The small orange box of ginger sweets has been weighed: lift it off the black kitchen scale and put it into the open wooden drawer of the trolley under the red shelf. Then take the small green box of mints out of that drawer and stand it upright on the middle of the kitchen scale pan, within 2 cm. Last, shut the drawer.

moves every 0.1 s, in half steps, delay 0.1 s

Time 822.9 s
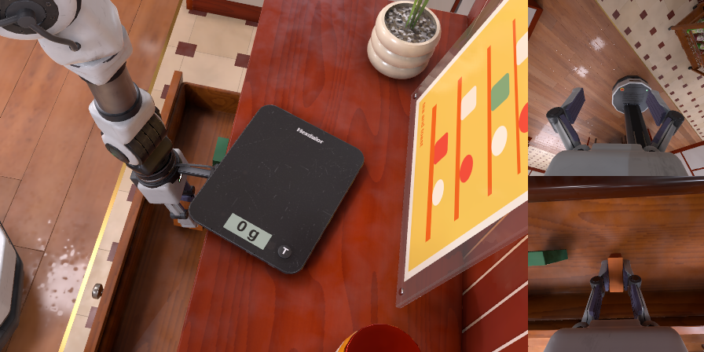C560 R493733370534594493482499402018e455606365 L418653531500600500557500418096e360562491

R496506499
R498506500
R496508499
R496508499
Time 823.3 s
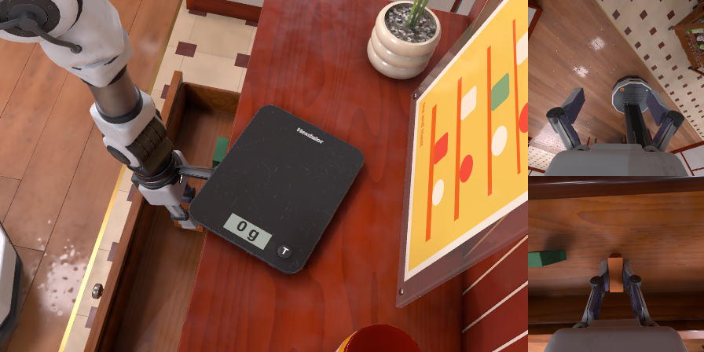C560 R493734370534594493482500402018e455607366 L418653531500600500557500418096e360561491

R496498499
hold
hold
hold
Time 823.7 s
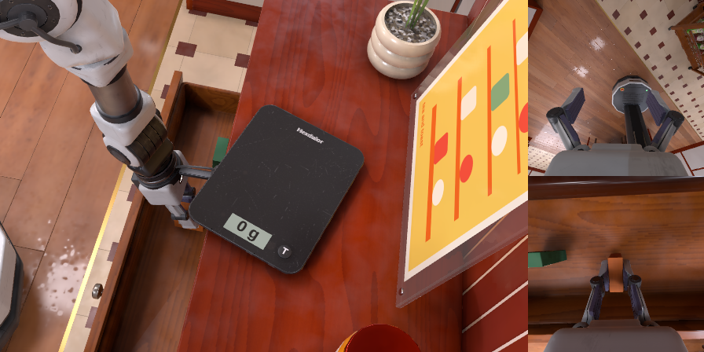C560 R493734370534594493482499402018e455607366 L418653531500600500557500418096e360562491

hold
hold
R494498499500500500525
hold
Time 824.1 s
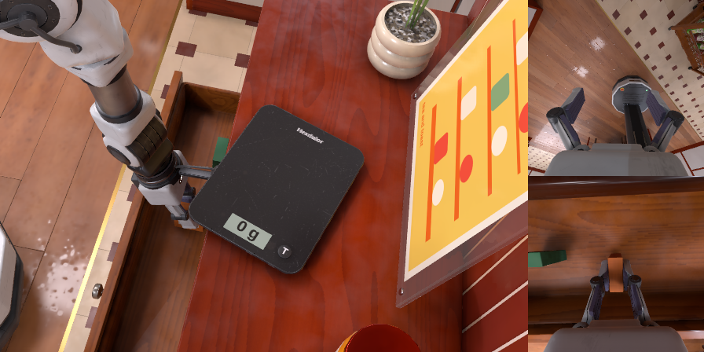C560 R493734370534594493482499402030e455607366 L418653531500600500557500418096e360562491

hold
hold
hold
hold
R490476501
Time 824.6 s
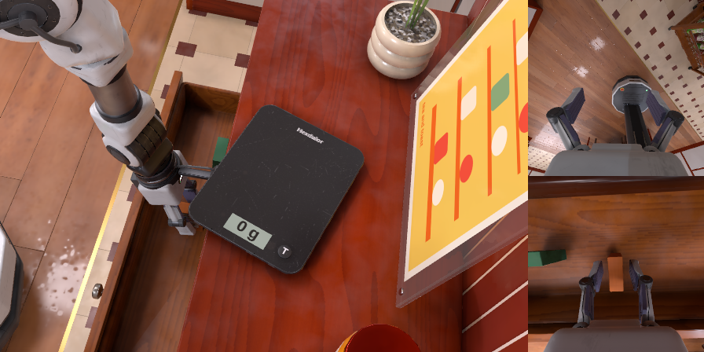C560 R493734370534594493482499402043e455607366 L418653531500600500557500418096e360562490

R481452503500500500536
R474428510
R475422523
R497444552
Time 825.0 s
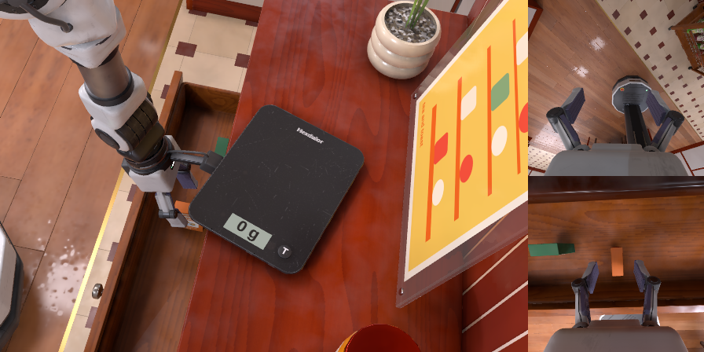C560 R489720374534594494482500402080e454594365 L418653531500600500557500418096e360561490

R521478578500498502500
R535498592
R536504586
R530504573502498498500
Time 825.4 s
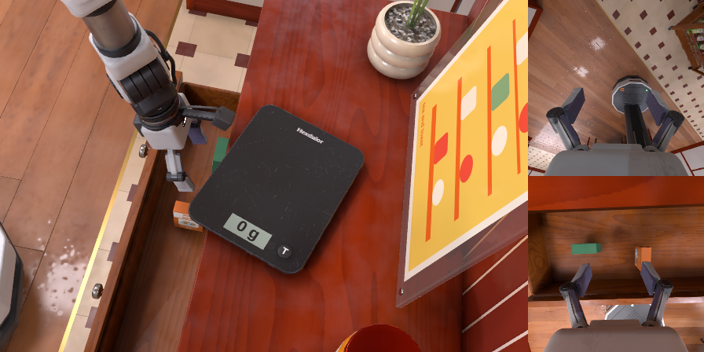C560 R496720390533594493483499402079e450596378 L419654531500600500557500418096e360562490

R522502558
R514500540
R508500525
hold
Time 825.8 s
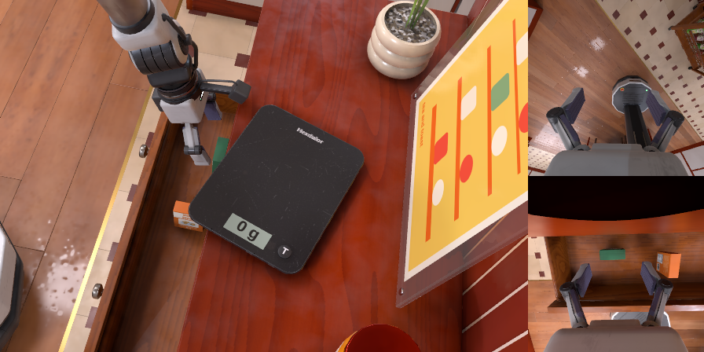C560 R500721400534594494483500401079e448600384 L418653531500600500557500418096e360561490

R498498502
hold
hold
hold
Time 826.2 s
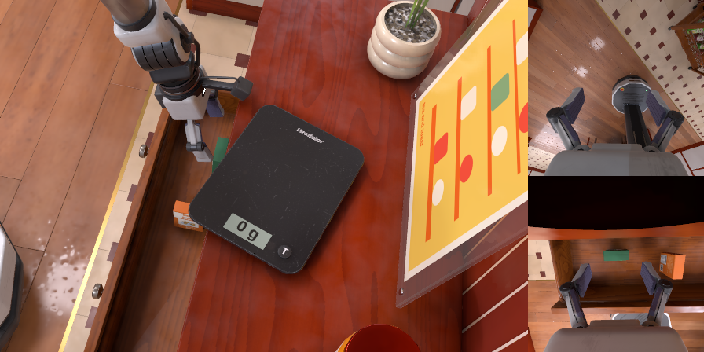C560 R500721400534594495484500401079e448600384 L418653531500600500557500418096e360561490

hold
hold
R495498495
hold
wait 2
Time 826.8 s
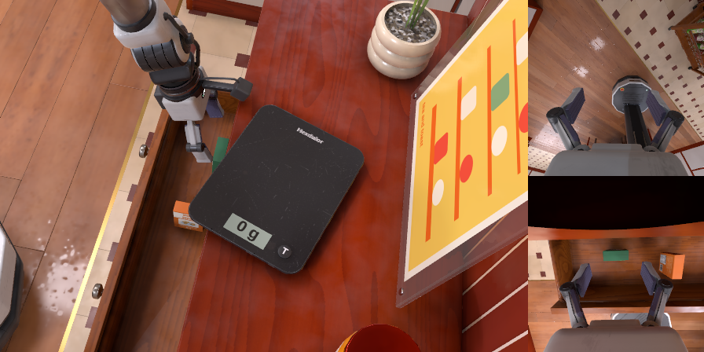C560 R500721400534594495483500401080e448600384 L418653531500600500557500418096e360561490

R503520496
R511542495
R513554494
R515554494500498500500
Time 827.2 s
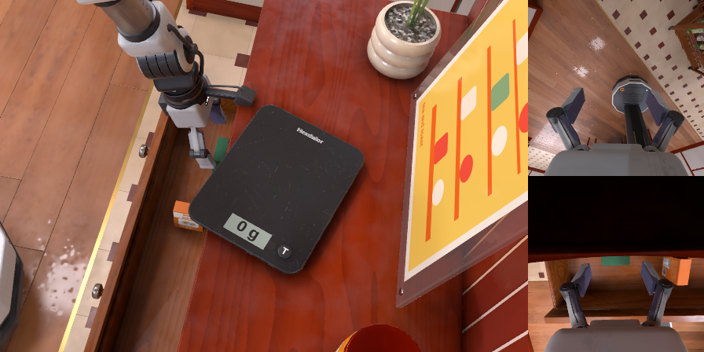C560 R502728399533594494483500401080e449608384 L418653531500600500557500418096e360561490

R511542493
R505526497
R500512498
hold
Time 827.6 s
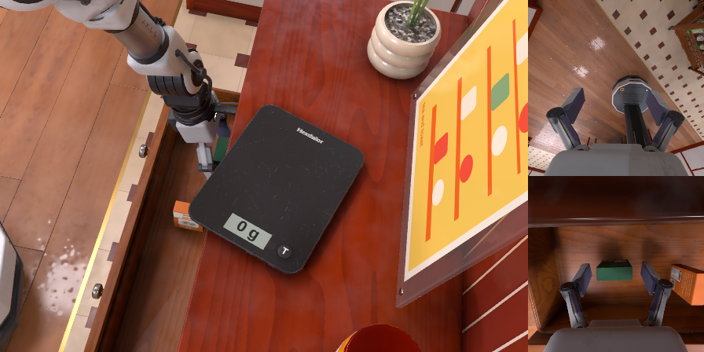C560 R505735399533594494484500401080e449616383 L418653531500600500557500418096e360561490

hold
R496496499500500498463
hold
R494498499500500500500
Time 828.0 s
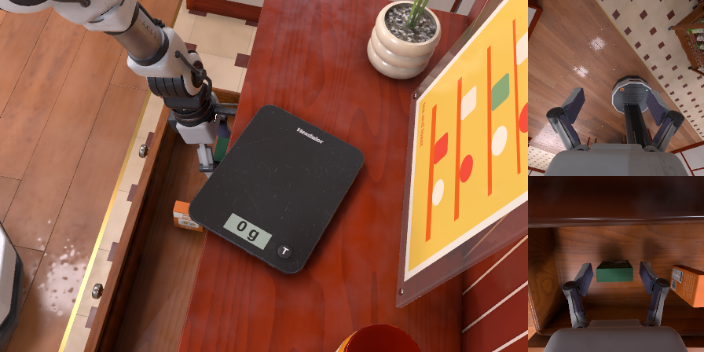C560 R505735399534594495484500401049e448616383 L418653531500600500557500418096e360561490

R494498497
hold
hold
R486478500500500500493
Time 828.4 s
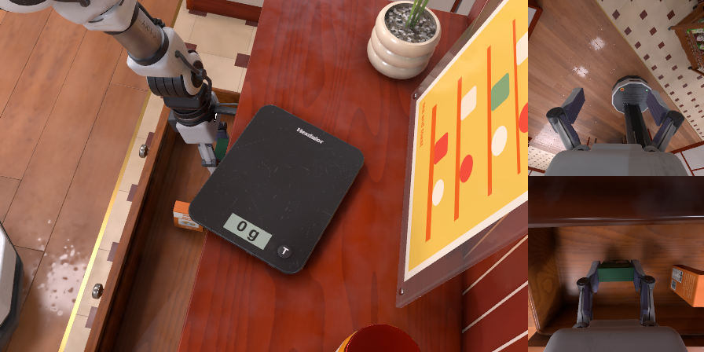C560 R505735399534594495484500401048e449616383 L418653531500600500557500418096e360561490

R476452501
R466424499500500500504
R460406494
R462396484
